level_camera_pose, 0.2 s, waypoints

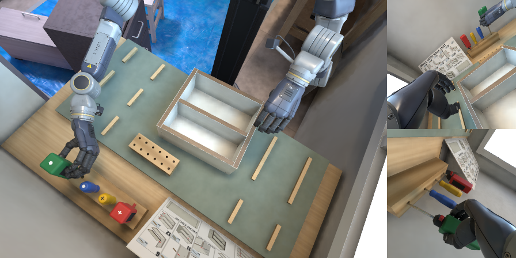R -305 640 116, -61 20 -77, 79 6 -61, 36, tips 13 19 125, 21 70 126, 3 70 126, -12 70 122, -28 68 109. L 243 583 258, -8 99 -15, 52 17 83, 33, tips 15 -22 124, 21 -71 125, 4 -71 125, -12 -71 122, -27 -73 109. Base. Camera 840, 7 93 35, 100 -7 0
R424660279439520423579506439036t500500500i500500500m500500500r500500500l500500500 L561646314492599485552517583033t500500500i500500500m500500500r500500500l500500500 B500500500

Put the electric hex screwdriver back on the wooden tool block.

R424661279439521423579506439021t501533490i500483495m501490497r500496499l501496499 L561646314491599485552517583034i499501500l499500499
